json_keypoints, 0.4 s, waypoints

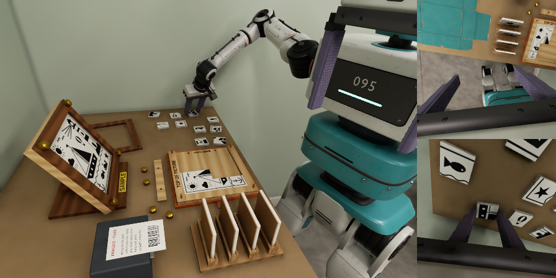R 208 -671 880, -2 -47 -88, 100 -4 0, 50. L 358 105 1237, 0 0 -100, 0 -100 0, 128. Base. Camera 708 259 1391, -46 -71 -53, -85 52 5
{"right": {"points": [210.4, -614.8, 986.1, 173.2, -669.8, 880.2, 242.9, -672.5, 880.1]}, "left": {"points": [357.7, 105.0, 1357.1, 357.9, 30.8, 1237.3, 357.7, 178.8, 1237.0]}, "base": [0.0, 0.0, 0.000]}

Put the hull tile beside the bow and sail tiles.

{"right": {"points": [210.4, -614.8, 994.1, 179.6, -670.0, 888.3, 236.5, -672.2, 888.2]}}
